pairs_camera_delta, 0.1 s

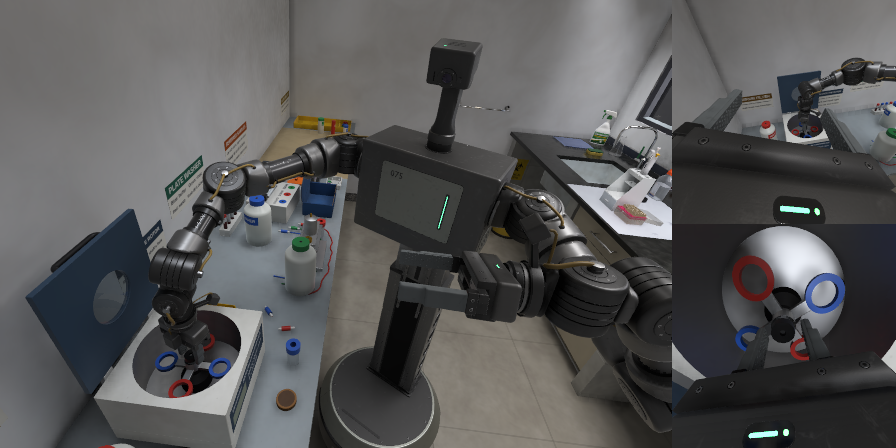R -365 326 860, -7 83 56, 89 30 -33, 46. L 95 64 450, -98 -11 17, 19 -23 95, 110. Base. Camera 940, 7 -83 -56

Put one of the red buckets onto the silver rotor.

R: position x=+0 y=-2 z=+0 rotation rx=+2.2 ry=-24.8 rz=-16.7 | L: position x=+0 y=+0 z=+0 | base forward=+0 left=+0 turn_left=+0.0
